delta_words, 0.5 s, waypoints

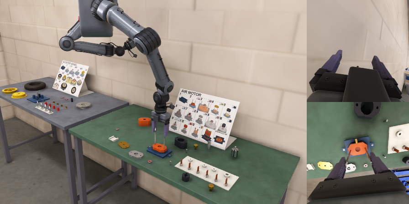R 51 660 1292, 0 100 0, 78 0 -62, 71. L -61 195 1888, 84 -51 17, 20 0 -98, 94. Base. Camera 1640, 1 35 94, 100 -2 0

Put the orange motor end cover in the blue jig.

R right 1 down 7 near 1 close 10 L right 0 tipaway 0 B500500500
